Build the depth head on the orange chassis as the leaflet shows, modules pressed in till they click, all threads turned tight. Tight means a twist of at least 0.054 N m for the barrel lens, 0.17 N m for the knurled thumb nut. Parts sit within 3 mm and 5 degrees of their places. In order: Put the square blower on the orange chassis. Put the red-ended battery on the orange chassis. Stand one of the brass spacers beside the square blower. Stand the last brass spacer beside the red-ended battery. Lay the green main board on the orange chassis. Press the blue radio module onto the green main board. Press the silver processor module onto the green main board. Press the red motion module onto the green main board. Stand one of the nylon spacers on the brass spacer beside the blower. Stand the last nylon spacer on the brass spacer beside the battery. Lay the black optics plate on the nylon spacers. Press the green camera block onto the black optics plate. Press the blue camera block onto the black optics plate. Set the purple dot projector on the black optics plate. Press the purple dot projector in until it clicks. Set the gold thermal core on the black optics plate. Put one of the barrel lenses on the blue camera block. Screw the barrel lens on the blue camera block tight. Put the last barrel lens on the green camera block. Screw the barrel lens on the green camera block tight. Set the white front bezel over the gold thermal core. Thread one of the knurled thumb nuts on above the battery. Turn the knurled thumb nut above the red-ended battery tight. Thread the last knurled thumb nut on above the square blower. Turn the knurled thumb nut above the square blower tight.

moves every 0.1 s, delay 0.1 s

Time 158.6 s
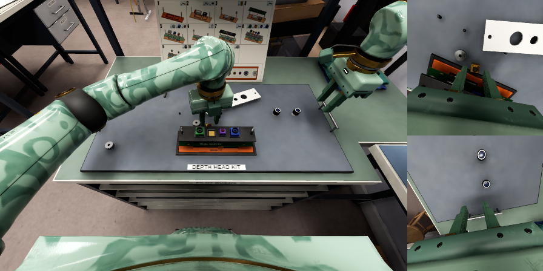C558 R590590329500600500500500600033e628527267 L506603323502600499597499523034e438563301 E500558

L500511500500501500500
L500512500
L500509499
L500505499
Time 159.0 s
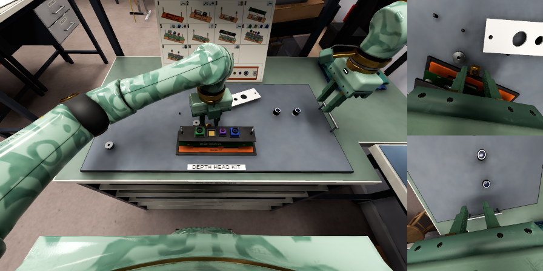C558 R590590329500600500500500600033e628527267 L506606323502600499598499522034e438565300 E500558

hold
hold
L500499500500500500466
hold
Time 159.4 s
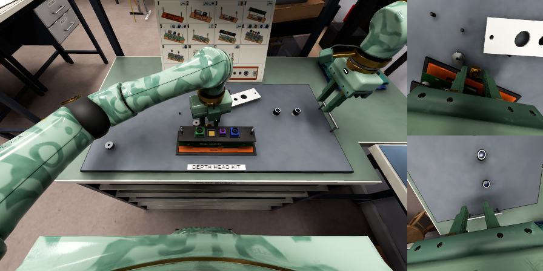C558 R590590329500600500500500600033e628527267 L506608323502600499598499522034e438566300 E500558

hold
L500500499
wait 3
L500485499501499500500
L500469499501497500500
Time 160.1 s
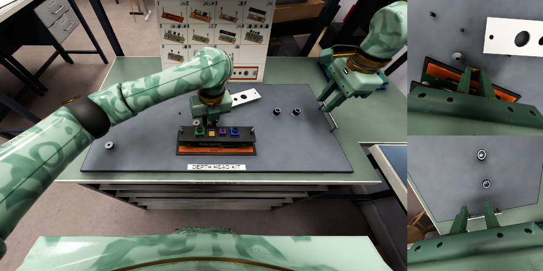C558 R590590329500600500500500600033e628527267 L506608323502600499598499522019e438566300 E500558

L500455497500492500500
L501451493499484500500
L501463488499470500500e496463508
L501482483499459500500
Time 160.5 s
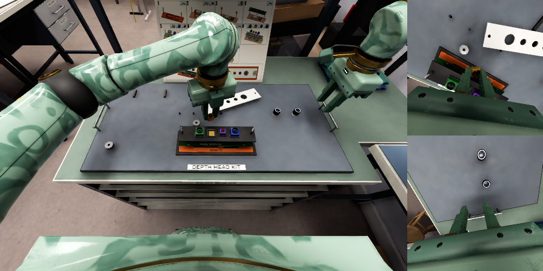C558 R590590329500600500500500600033e628527267 L507591322502600500594498535019e436551304 E500558

L501491481499453500500
L501493482500452499500
L502496482500454499500e498480501
L502500483499458500500e499485500
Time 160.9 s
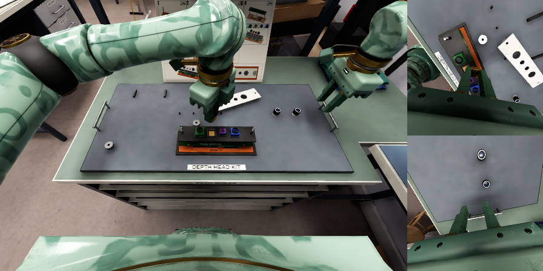C558 R590590329500600500500500600033e628527267 L507586315502600500560499580019e434539306 E500558

L501506487499467500500
L500510491500477500500
L500512495500487500500
L500510498
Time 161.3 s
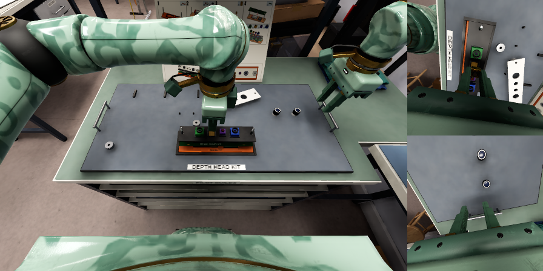C558 R590590329500600500500500600033e628527267 L507587309501600500508500600019e434535306 E500558

L500506499
hold
hold
L499501500500501499500
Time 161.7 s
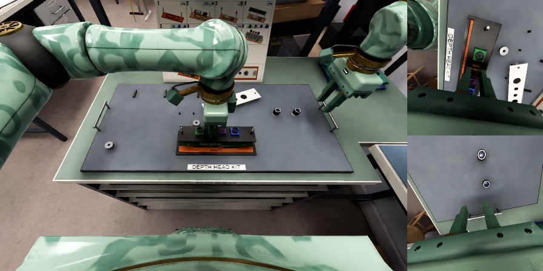C558 R590590329500600500500500600033e628527267 L508591308501600500501500600019e434537306 E500558

L499504501499502499500
L499505501
L499505500
L499504499
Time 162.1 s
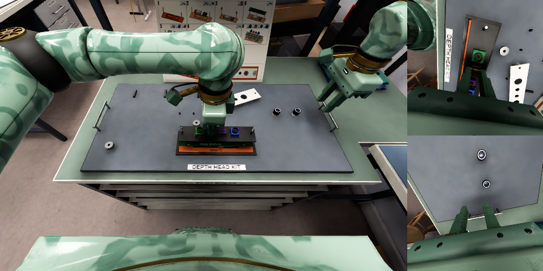C558 R590590329500600500500500600033e628527267 L507593309502600499502501600019e433539306 E500558

L500504499
hold
hold
hold
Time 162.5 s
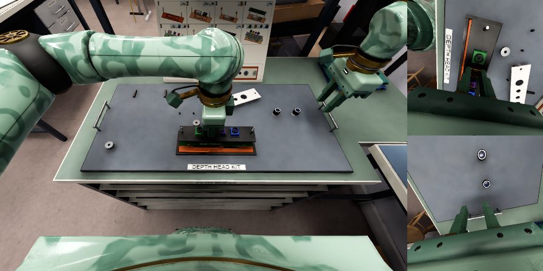C558 R590590329500600500500500600033e628527267 L507594309502600499502501600019e433540306 E500558

hold
L499503500
L499506500
L499508500
L499510500
hold
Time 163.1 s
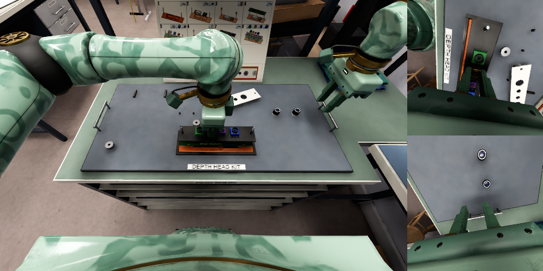C558 R590590329500600500500500600033e628527268 L507594309503600499502501600019e433540306 E500558

hold
L499505500
L499501500500500501510
L499500500
hold
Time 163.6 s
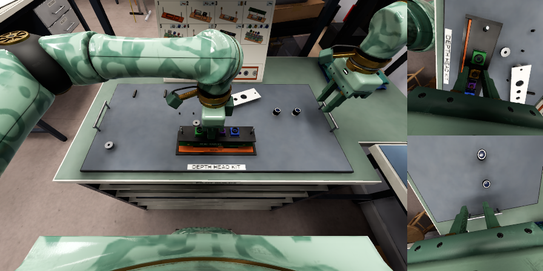C558 R590590329500600500500500600033e628527267 L507594308502600499502501600029e433540306 E500558

hold
L500499499
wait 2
R497504503500494500503 L499487500
R493510508500487499500 L495476501
